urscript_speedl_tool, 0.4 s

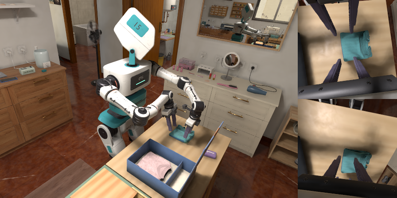R 223 838 1069, 25 97 -7, 58 -10 81, 51. L 317 837 1000, -7 98 17, 59 -10 80, 48. Base. Camera 924, 3 50 87, 100 -6 0

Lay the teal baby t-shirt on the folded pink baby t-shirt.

speedl(in_tool([0.012, -0.013, 0.051, -0.09, 0.13, 0.03]), a=5) # right
rq_move(163) # right
speedl(in_tool([-0.008, -0.014, 0.053, -0.07, 0.15, -0.02]), a=5) # left
rq_move(167) # left
set_base([0.000, 0.000, 0.000])
